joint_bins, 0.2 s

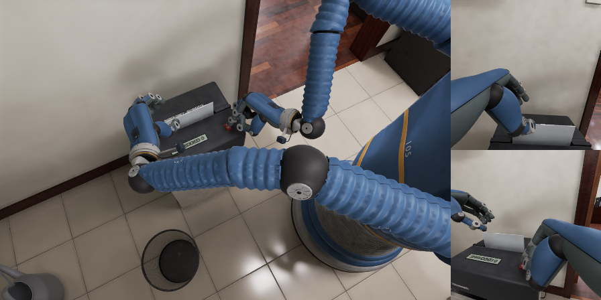R joints 103 7 49 115 34 94 -2, 697 -26 671, 60 23 -76, 65 -70 31, 0, tips 36 69 129, 32 76 198, 10 70 120, -18 65 107. L joints 103 -5 -21 46 -77 68 106, 917 65 769, -8 -70 -71, -83 45 -35, 61, tips 27 -31 198, 37 -118 200, 7 -118 200, -22 -119 194. Torso joints 26. Camera 566 483 1593, 12 -39 -92, -95 -31 1

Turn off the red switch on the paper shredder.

127 128 128 127 127 127 128 0 128 128 128 128 128 128 128 128 128 128 128 128 128 128 128 128 128 128 128 92 127 127 128 128 128 128 128 128 128 128 129 128 128
